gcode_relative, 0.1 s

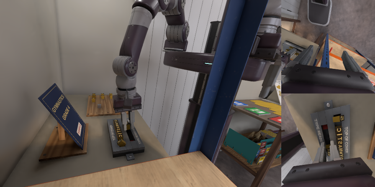R 431 -45 898, -12 3 -99, 95 -30 -12, 17. L 269 209 1111, 0 0 -100, 0 100 0, 94. Base. Camera 672 307 1166, -60 -74 -30, -79 60 11

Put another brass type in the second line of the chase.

T1 G91 G1 X-1.1 Y-0.3 Z-1.8 A-0.4 B-1.3 C0.0 S10.0
